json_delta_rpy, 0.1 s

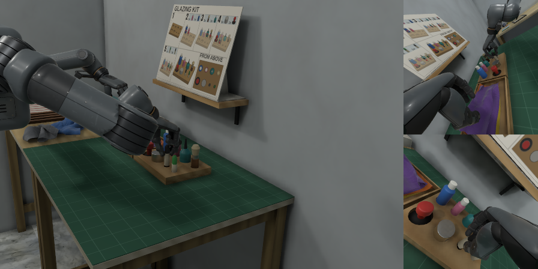R 538 -93 77, 4 -7 -100, 100 0 4, 11, tips 16 33 123, 25 60 124, 6 60 124, -13 42 58. L 528 272 147, 15 -21 -97, -55 79 -25, 28, tips 17 -24 123, 26 -69 125, 6 -69 124, -13 -40 66. Base. Camera -39 -1109 531, 55 77 -32, 82 -56 5

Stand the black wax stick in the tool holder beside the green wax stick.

{"right": {"position": {"x": -0.1, "y": -0.3, "z": -0.8}, "grip": 0.00}}
